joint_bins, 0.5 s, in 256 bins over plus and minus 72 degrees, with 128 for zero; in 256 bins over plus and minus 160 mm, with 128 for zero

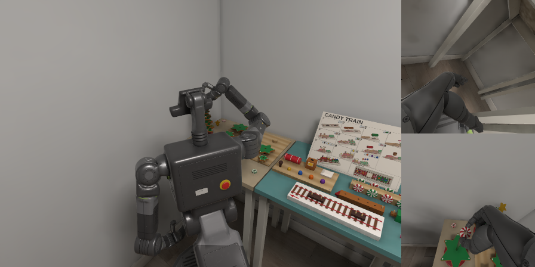R joints 82 44 -35 110 80 -95 54, 470 -154 1125, -7 40 -91, 98 18 0, 14, tips 15 26 124, 15 65 125, 7 45 62, -10 42 56, -22 42 51. L joints -12 13 -29 61 127 -38 -47, 180 0 494, -18 -96 -22, -94 10 33, 96, tips 15 12 123, 21 -106 124, 4 -106 125, -13 -107 122, -28 -104 102. Torso joints 239. Base. Camera -709 231 1670, 83 -27 -49, -33 -94 -6

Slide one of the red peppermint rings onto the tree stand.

128 128 128 129 128 128 128 0 127 121 130 127 135 130 128 128 129 128 129 128 128 128 129 128 128 128 128 128 128 128 255 128 128 128 128 128 128 128 128 128 128 128 128 128 128 128 128 128 128 128
